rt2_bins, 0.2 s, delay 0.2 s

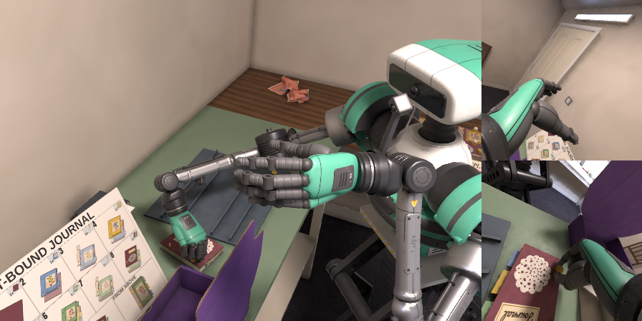R 517 -191 41, 1 1 -100, -45 89 1, 5, tips 15 32 124, 16 61 125, 6 44 72, -10 41 64, -21 39 57. L 500 180 610, 73 -67 -11, -68 -70 -22, 96, tips 15 12 123, 21 -106 124, 4 -106 125, -13 -107 122, -28 -104 102. Base. Camera 708 705 979, -27 -79 -56, -96 28 6

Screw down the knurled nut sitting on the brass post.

0 128 128 128 128 128 53 255 128 128 128 128 128 128 128 128 127 128 128 127 128 128 128 128 128 128 128 128 128 0 128 128 128 128 128 128 128 128 128 128 128 128 128 128 128 128 128 128
